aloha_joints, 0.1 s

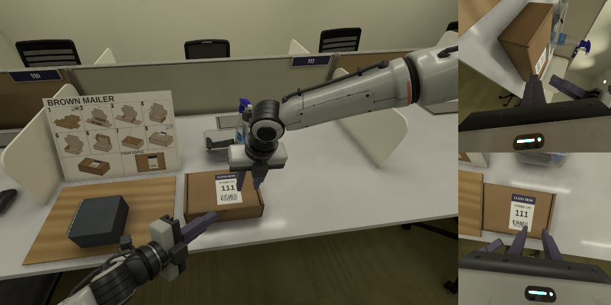R joints 106 25 -126 99 92 -54 71, 498 -109 885, 17 5 -98, 1 -100 -5, 39. L joints 12 41 -58 114 0 -19 146, 434 2 844, 62 -70 -36, 50 0 86, 0. Torso joints 394. Base. Camera 151 -11 1366, 71 -9 -70, -13 -99 0
[0.207, 0.712, -1.008, 1.993, -0.005, -0.328, 2.549, 0.00, 1.848, 0.428, -2.192, 1.720, 1.609, -0.935, 1.245, 0.30, 0.394, 0.000, 0.000, 0.000]

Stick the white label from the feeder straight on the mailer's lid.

[0.235, 0.876, -0.987, 2.067, 0.076, -0.274, 2.579, 0.09, 1.872, 0.637, -2.168, 1.825, 1.557, -0.936, 1.169, 0.35, 0.394, 0.000, 0.000, 0.000]
